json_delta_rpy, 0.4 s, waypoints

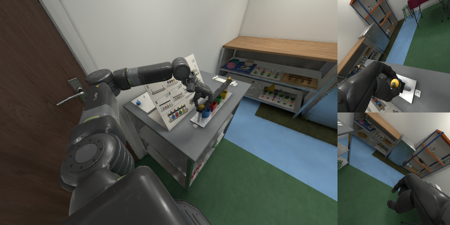R 473 -371 324, 1 0 -100, 100 0 1, 12, tips 14 28 125, 15 66 126, 6 43 74, -10 41 66, -22 39 60. L 475 304 131, 0 0 -100, -82 57 1, 20, tips 16 -29 124, 23 -63 125, 6 -65 125, -10 -43 56, -22 -42 51. Base. Head 50 41. Camera 97 64 517, 42 58 -70, 76 -64 -8

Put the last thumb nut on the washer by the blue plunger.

{"right": {"position": {"x": 0.3, "y": 0.2, "z": -0.5}, "rotation": {"roll": 0.0, "pitch": 0.1, "yaw": 0.0}, "thumb": {"thumb_x": 0.1, "thumb_y": -0.1, "thumb_z": 0.0}, "index": {"index_x": -0.2, "index_y": -0.2, "index_z": -0.1}, "middle": {"middle_x": -0.1, "middle_y": 0.0, "middle_z": -0.2}, "little": {"little_x": 0.5, "little_y": -0.2, "little_z": -0.7}}, "left": {"position": {"x": 1.6, "y": 1.6, "z": 0.1}, "rotation": {"roll": -0.1, "pitch": 0.0, "yaw": -25.4}, "grip": 0.20, "thumb": {"thumb_x": 0.3, "thumb_y": 1.1, "thumb_z": 0.0}, "index": {"index_x": 0.0, "index_y": -1.1, "index_z": 0.0}, "middle": {"middle_x": 0.0, "middle_y": -1.0, "middle_z": 0.0}, "ring": {"ring_x": -0.1, "ring_y": -0.2, "ring_z": -0.3}, "little": {"little_x": 0.4, "little_y": 0.0, "little_z": 0.0}}, "base": {"forward": 0.2, "left": -0.2, "turn_left": 0.0}, "head": {"pan": -0.1, "tilt": 0.0}}
